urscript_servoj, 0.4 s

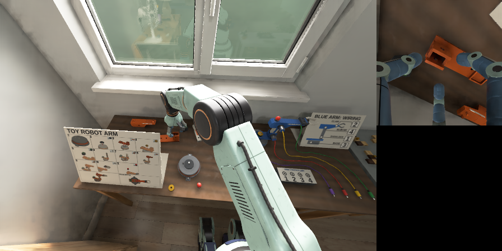R joints -31 48 66 -6 56 -64, 522 324 84, 1 0 -100, -13 99 0, 56, tips 0 -36 147, 31 18 147, -31 18 146. Torso joints 202. Base. Camera 52 215 724, 63 4 -78, 6 -100 0
servoj([-0.5328, 0.8459, 1.1574, -0.1101, 0.9774, -1.1126])
rq_move(154)
set_thumb([0.000, -0.036, 0.147])
set_index([0.031, 0.018, 0.147])
set_middle([-0.031, 0.018, 0.146])
set_torso([0.202])
set_base([0.000, 0.000, 0.0000])

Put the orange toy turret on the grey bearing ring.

servoj([-0.5305, 0.8662, 1.1542, -0.1105, 0.9628, -1.1137])
set_thumb([0.000, -0.037, 0.146])
set_middle([-0.032, 0.018, 0.146])
